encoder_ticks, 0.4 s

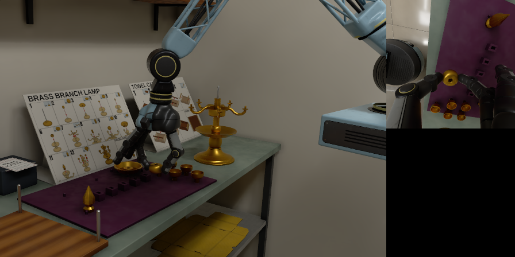R joints -37 41 10 106 -14 32 35, 534 457 116, 4 2 -100, 93 36 5, 33, tips 0 -30 175, 30 106 171, 0 26 178, -30 106 171. Torso joints 559. Camera -276 1194 476, 66 -72 -23, -73 -68 5
1626,2509,2156,3257,1889,2410,2442,33,0,-30,175,30,106,171,0,26,178,-30,106,171,559

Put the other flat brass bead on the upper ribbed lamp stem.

1735,2439,2176,3314,1899,2423,2341,18,0,-11,169,30,103,173,0,-2,167,-30,98,175,559
